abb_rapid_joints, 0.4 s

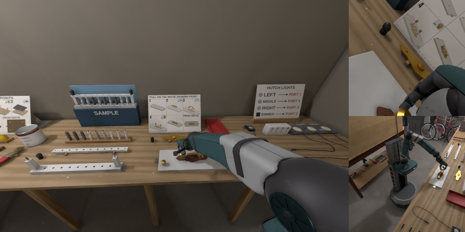R joints -27 7 119 17 0, 496 244 905, 0 0 -100, 89 46 0, 10, tips 11 29 124, 17 64 126, 6 44 70. Torso joints 476. Base. Head 12 31. Camera 28 191 1451, 84 17 -52, 20 -98 0
MoveAbsJ [-27.5,6.8,119.3,16.9,0.2], vmax, fine, tool0;
g_MoveTo 10.0;
Set_thumb [11.3,28.8,124.4];
Set_index [16.8,63.9,126.0];
Set_middle [6.5,43.8,69.9];
Set_torso [476.2];
Set_base [0.0,0.0,0.0];
Set_head [11.5,31.1];

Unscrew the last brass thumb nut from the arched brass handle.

MoveAbsJ [-27.4,6.8,119.4,16.8,0.2], vmax, fine, tool0;
g_MoveTo 11.7;
Set_thumb [10.2,26.0,124.4];
Set_index [19.2,66.4,125.9];
Set_middle [6.5,43.8,70.0];
Set_base [0.1,0.0,0.0];
Set_head [11.5,31.2];
